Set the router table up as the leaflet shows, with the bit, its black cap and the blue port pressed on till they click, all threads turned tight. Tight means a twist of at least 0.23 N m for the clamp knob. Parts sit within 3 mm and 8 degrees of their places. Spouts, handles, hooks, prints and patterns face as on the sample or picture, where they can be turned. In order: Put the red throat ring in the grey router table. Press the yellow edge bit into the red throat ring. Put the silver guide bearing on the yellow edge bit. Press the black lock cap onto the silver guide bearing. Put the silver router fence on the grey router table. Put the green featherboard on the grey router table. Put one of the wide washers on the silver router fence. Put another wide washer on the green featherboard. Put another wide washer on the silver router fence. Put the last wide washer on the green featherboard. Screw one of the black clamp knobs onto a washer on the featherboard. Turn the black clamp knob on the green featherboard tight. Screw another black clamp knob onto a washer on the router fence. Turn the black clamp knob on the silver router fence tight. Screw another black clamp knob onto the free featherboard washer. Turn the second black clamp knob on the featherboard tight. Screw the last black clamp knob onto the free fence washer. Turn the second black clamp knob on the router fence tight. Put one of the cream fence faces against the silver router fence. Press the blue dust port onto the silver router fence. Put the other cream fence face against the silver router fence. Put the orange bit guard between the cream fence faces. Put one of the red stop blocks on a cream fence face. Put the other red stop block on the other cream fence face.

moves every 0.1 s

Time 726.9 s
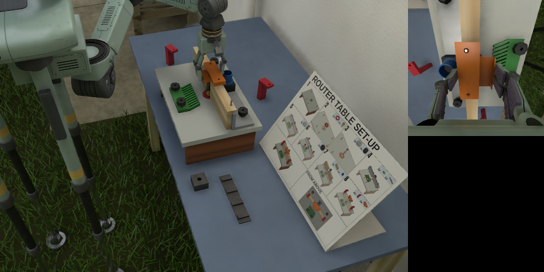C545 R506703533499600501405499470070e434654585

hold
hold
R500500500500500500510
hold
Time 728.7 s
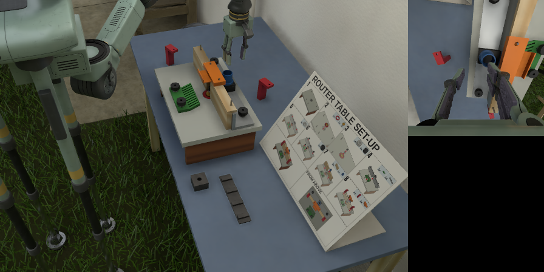C545 R529695545498600500409498458043e448653579

R543522524501493499500
R540529522501494499500
R536533520500495499500
R533534518500495499500
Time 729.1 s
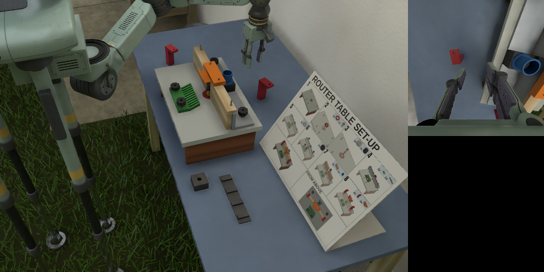C545 R546706555498600500413498450042e460660575

R529532516501496499500
R525529513501497498500
R521526511501497498500
R516523509500497499500
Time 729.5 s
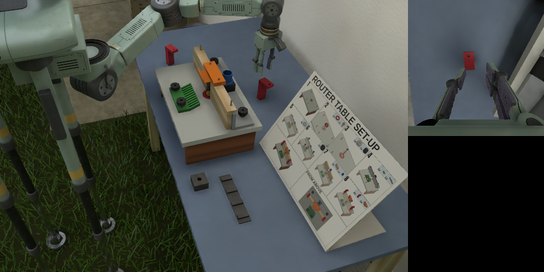C545 R557718561499600500416499446042e468667572

R510518506
R506514503
R503509501
R502505501
